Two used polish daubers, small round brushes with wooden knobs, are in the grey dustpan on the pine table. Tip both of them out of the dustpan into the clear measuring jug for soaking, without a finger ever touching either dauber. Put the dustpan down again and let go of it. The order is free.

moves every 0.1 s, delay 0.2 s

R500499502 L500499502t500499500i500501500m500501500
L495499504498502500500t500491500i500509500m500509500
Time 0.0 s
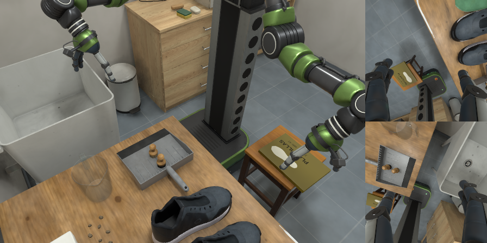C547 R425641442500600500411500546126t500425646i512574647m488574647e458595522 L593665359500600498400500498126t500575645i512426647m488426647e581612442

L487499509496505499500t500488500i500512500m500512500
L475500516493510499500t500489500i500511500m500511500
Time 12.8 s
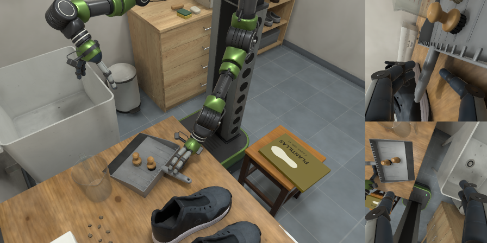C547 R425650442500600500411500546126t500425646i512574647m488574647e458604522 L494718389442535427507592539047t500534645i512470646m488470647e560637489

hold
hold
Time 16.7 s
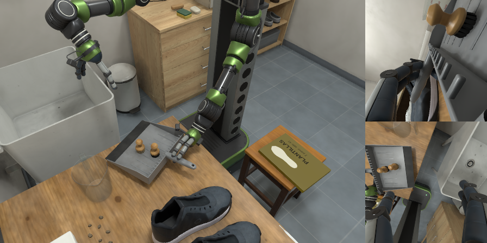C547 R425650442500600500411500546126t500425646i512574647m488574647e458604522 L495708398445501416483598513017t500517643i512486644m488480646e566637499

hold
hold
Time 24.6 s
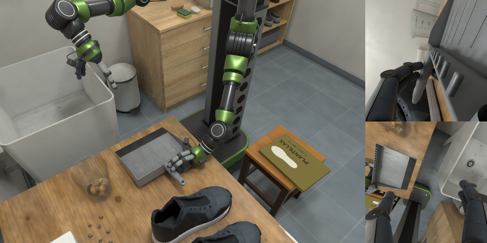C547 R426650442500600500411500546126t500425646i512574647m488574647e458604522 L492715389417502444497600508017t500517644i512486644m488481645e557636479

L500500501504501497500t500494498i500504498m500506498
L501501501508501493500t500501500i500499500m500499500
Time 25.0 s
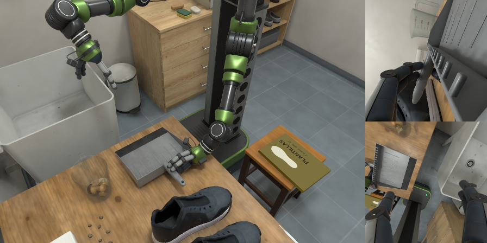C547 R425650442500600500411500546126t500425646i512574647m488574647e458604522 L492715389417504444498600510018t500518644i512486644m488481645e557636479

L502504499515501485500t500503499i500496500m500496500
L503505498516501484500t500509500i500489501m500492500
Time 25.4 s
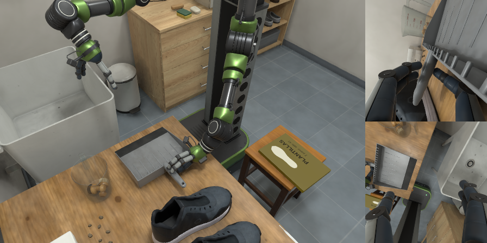C547 R426650442500600500411500546126t500425646i512574647m488574647e458604522 L492717389418521447510597523025t500523644i512483644m488477645e558637480

L515495508t500504501
L527487517503500497500t500500501
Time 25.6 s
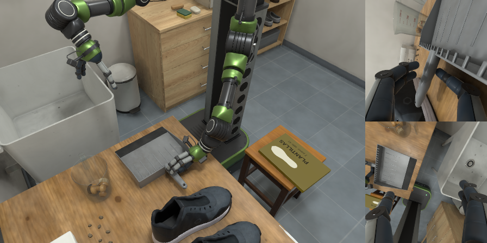C547 R425650442500600500411500546126t500425646i512574647m488574647e458604522 L492718388420532450519593530037t500529645i512476645m488473646e557636480

L536478524t500498500
L541467527i500499500
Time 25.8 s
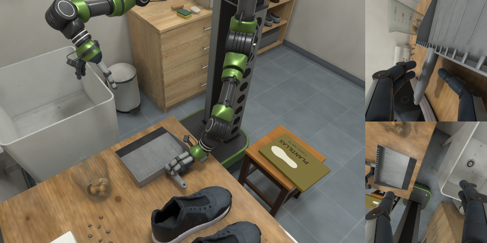C547 R425650442500600500411500546126t500425646i512574647m488574647e458604522 L494718389421539452524591535044t500533645i512472647m488471646e558637480

L540458526
L532449521
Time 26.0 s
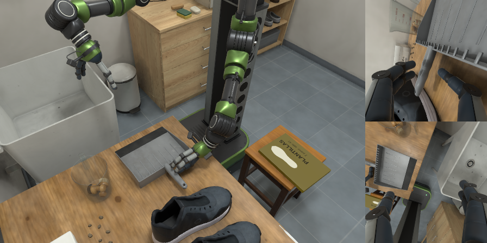C547 R425650442500600500411500546126t500425646i512574647m488574647e458604522 L499715392422540453524590536044t500532646i512471647m488471646e560637486

L523445516
L514450510
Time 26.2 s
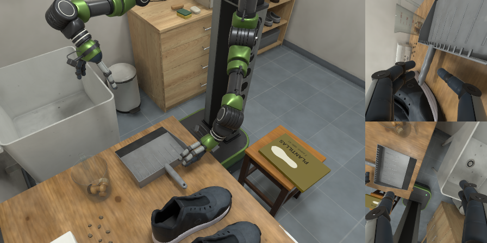C547 R426650442500600500411500546126t500425646i512574647m488574647e458604522 L506709396422540453525590536043t500531645i512470647m488471646e562637494

L507461506
L503475503
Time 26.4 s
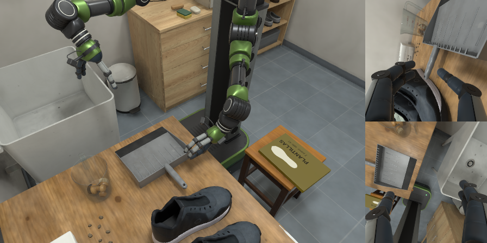C547 R426650442500600500411500546126t500425646i512574647m488574647e458604522 L510701398422541453525590536043t500531645i512470647m488471646e563637500

hold
hold
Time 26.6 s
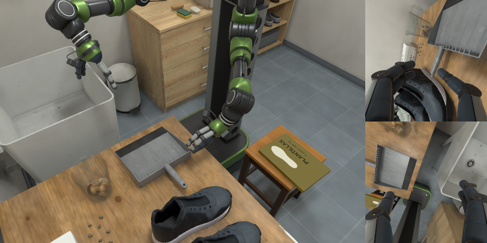C547 R425650442500600500411500546126t500425646i512574647m488574647e458604522 L512694399422541453525590536043t500531645i512470647m488471646e563637503

hold
hold
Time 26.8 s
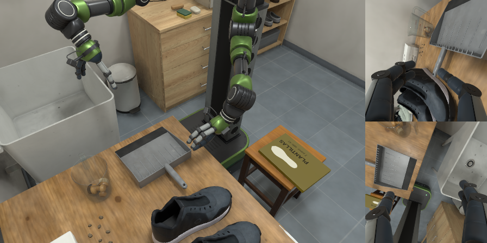C547 R425650442500600500411500546126t500425646i512574647m488574647e458604522 L512691400422540453525590536043t500531645i512470647m488471646e563637504

hold
hold
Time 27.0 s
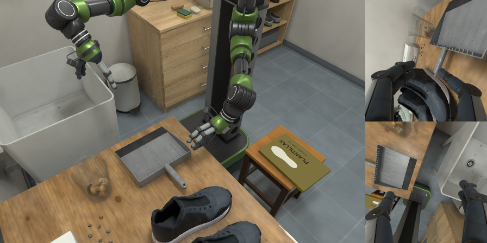C547 R426650442500600500411500546126t500425646i512574647m488574647e458604522 L512691400422540453524590536043t500531645i512470647m488471646e563637504

hold
hold
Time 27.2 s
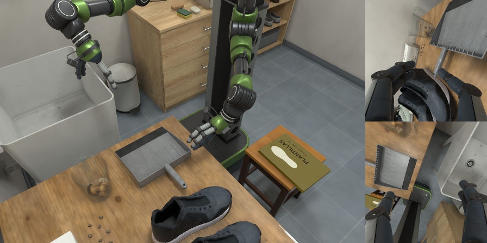C547 R426650442500600500411500546126t500425646i512574647m488574647e458604522 L512691400422540453524590536043t500531645i512470647m488471646e563637504

hold
hold
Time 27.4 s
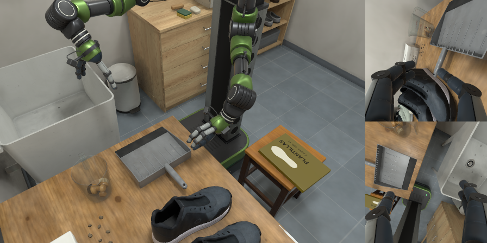C547 R426650442500600500411500546126t500425646i512574647m488574647e458604522 L512691400422540453524590536043t500531645i512470647m488471646e563637504

hold
hold
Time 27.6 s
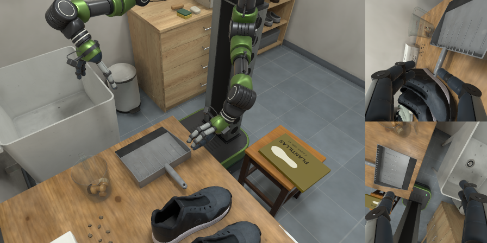C547 R426650442500600500411500546126t500425646i512574647m488574647e458604522 L512691400422540453524590536043t500531645i512470647m488471646e563637504

done
